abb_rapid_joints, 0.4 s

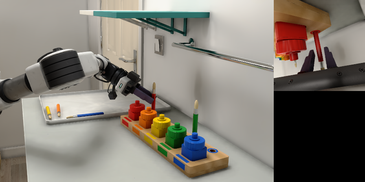R joints 55 112 -88 122 -128 99 -74, 786 -63 92, 67 -56 -48, 63 77 -2, 27. Torso joints 534. Base. Camera 355 -1025 402, 35 90 -26, 93 -36 1
MoveAbsJ [54.5,112.3,-88.3,122.2,-128.5,98.7,-74.3], vmax, fine, tool0;
g_MoveTo 26.7;
Set_torso [534.2];
Set_base [0.0,0.0,0.0];

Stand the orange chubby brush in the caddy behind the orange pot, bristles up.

MoveAbsJ [54.6,112.4,-87.8,122.4,-128.1,99.0,-73.9], vmax, fine, tool0;
Set_base [0.0,0.1,0.0];
